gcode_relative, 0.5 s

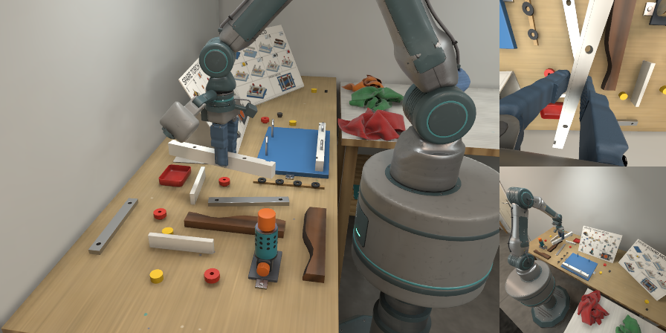R 516 37 134, 0 1 -100, 31 95 0, 22. Base. Camera 335 913 598, 11 -87 -48, -99 -13 0

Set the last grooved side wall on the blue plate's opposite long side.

G91 G1 X-58.3 Y-102.1 Z0.6 A-0.2 B-0.3 C-35.0 S0.3
